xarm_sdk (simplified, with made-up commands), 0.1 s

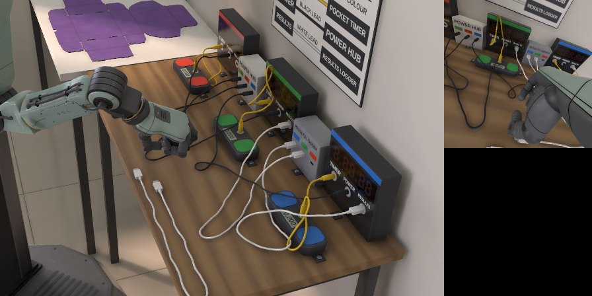R 402 139 855, -15 23 -96, 84 54 1, 13, tips 22 34 128, 23 79 130, 8 52 89, -13 49 80. Base. Camera 1005 -902 1702, -34 75 -57, 90 43 4
arm.set_servo_cartesian([401.7, 139.4, 854.6, 179.7, -16.0, 123.1])
arm.set_gripper_position(94)
arm.move_thumb(21.9, 33.9, 128.5)
arm.move_index(23.3, 79.1, 130.3)
arm.move_middle(8.3, 52.5, 89.0)
arm.move_ring(-13.5, 48.8, 79.7)
base.move(0.0, 0.0, 0.0)

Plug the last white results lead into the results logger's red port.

arm.set_servo_cartesian([406.4, 100.2, 837.5, 180.2, -16.4, 128.7])
arm.move_thumb(22.1, 33.3, 128.3)
arm.move_index(23.4, 79.1, 130.3)
arm.move_ring(-13.5, 48.8, 79.8)
